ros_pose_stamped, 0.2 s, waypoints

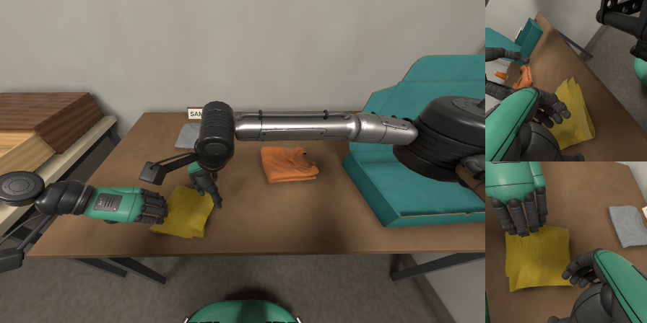R 385 81 101, -21 -18 -96, 71 65 -28, 55, tips 15 12 124, 21 82 125, 4 82 125, -12 84 122, -27 85 110. L 353 247 46, 27 -8 -96, 4 100 -7, 52, tips 15 -13 124, 21 -80 125, 4 -80 125, -13 -81 121, -28 -83 109. Base. Head 0 35. Camera 163 0 453, 70 0 -71, 0 -100 0
right_pose: {position: {x: 0.3848, y: 0.0811, z: 0.1011}, orientation: {x: -0.398, y: -0.907, z: 0.125, w: 0.062}}
right_gripper: {position: 0.0552}
right_thumb: {thumb_x: 0.0150, thumb_y: 0.0117, thumb_z: 0.1244}
right_index: {index_x: 0.0208, index_y: 0.0816, index_z: 0.1254}
right_middle: {middle_x: 0.0039, middle_y: 0.0821, middle_z: 0.1254}
right_ring: {ring_x: -0.0122, ring_y: 0.0841, ring_z: 0.1219}
right_little: {little_x: -0.0271, little_y: 0.0850, little_z: 0.1104}
left_pose: {position: {x: 0.3528, y: 0.2469, z: 0.0459}, orientation: {x: 0.015, y: 0.989, z: -0.039, w: 0.139}}
left_gripper: {position: 0.0522}
left_thumb: {thumb_x: 0.0150, thumb_y: -0.0131, thumb_z: 0.1244}
left_index: {index_x: 0.0211, index_y: -0.0802, index_z: 0.1254}
left_middle: {middle_x: 0.0040, middle_y: -0.0803, middle_z: 0.1252}
left_ring: {ring_x: -0.0128, ring_y: -0.0807, ring_z: 0.1212}
left_little: {little_x: -0.0278, little_y: -0.0829, little_z: 0.1093}
base: {forward: 0.0000, left: 0.0000, turn_left: 0.000}
head: {pan: -0.001, tilt: 0.619}

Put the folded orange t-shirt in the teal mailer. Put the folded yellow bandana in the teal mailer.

right_pose: {position: {x: 0.4039, y: 0.0620, z: 0.1048}, orientation: {x: -0.344, y: -0.931, z: 0.113, w: 0.052}}
right_gripper: {position: 0.0569}
right_thumb: {thumb_x: 0.0149, thumb_y: 0.0106, thumb_z: 0.1246}
right_index: {index_x: 0.0208, index_y: 0.0826, index_z: 0.1254}
right_middle: {middle_x: 0.0039, middle_y: 0.0835, middle_z: 0.1254}
right_ring: {ring_x: -0.0122, ring_y: 0.0838, ring_z: 0.1219}
right_little: {little_x: -0.0276, little_y: 0.0838, little_z: 0.1096}
left_pose: {position: {x: 0.3547, y: 0.2467, z: 0.0508}, orientation: {x: 0.019, y: 0.992, z: -0.035, w: 0.121}}
left_thumb: {thumb_x: 0.0151, thumb_y: -0.0129, thumb_z: 0.1240}
left_index: {index_x: 0.0209, index_y: -0.0800, index_z: 0.1256}
left_middle: {middle_x: 0.0041, middle_y: -0.0806, middle_z: 0.1252}
left_ring: {ring_x: -0.0127, ring_y: -0.0808, ring_z: 0.1212}
left_little: {little_x: -0.0277, little_y: -0.0830, little_z: 0.1090}
base: {forward: 0.0000, left: -0.0001, turn_left: 0.000}
